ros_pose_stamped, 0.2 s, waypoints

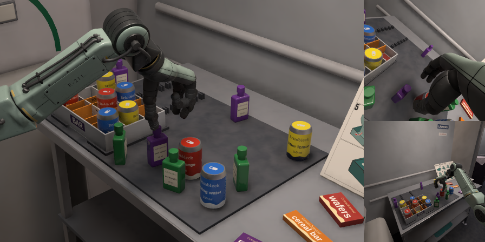R 445 -277 1007, 0 1 -100, 94 -33 0, 61, tips 19 16 149, 31 96 150, 8 96 150, -13 48 79. Camera -464 -716 1556, 80 36 -49, 40 -91 -1
pose: {position: {x: 0.4447, y: -0.2769, z: 1.0066}, orientation: {x: -0.817, y: -0.577, z: -0.005, w: 0.004}}
gripper: {position: 0.0606}
thumb: {thumb_x: 0.0192, thumb_y: 0.0164, thumb_z: 0.1488}
index: {index_x: 0.0313, index_y: 0.0959, index_z: 0.1502}
middle: {middle_x: 0.0081, middle_y: 0.0962, middle_z: 0.1501}
ring: {ring_x: -0.0134, ring_y: 0.0481, ring_z: 0.0793}

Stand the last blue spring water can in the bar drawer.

pose: {position: {x: 0.4172, y: -0.3226, z: 1.0025}, orientation: {x: -0.879, y: -0.477, z: 0.002, w: -0.001}}
gripper: {position: 0.0620}
thumb: {thumb_x: 0.0190, thumb_y: 0.0164, thumb_z: 0.1488}
index: {index_x: 0.0313, index_y: 0.0961, index_z: 0.1502}
middle: {middle_x: 0.0081, middle_y: 0.0964, middle_z: 0.1501}
ring: {ring_x: -0.0134, ring_y: 0.0479, ring_z: 0.0797}
